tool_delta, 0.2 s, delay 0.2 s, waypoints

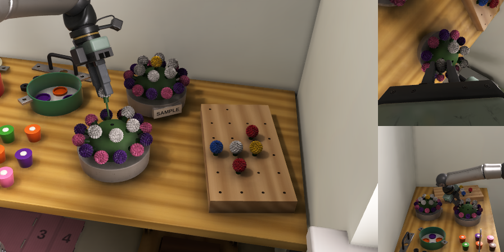R -178 580 853, 32 84 -43, 61 -53 -59, 24. Camera 736, 3 62 78, 100 -4 0

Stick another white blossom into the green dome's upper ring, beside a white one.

R495500522500500500497
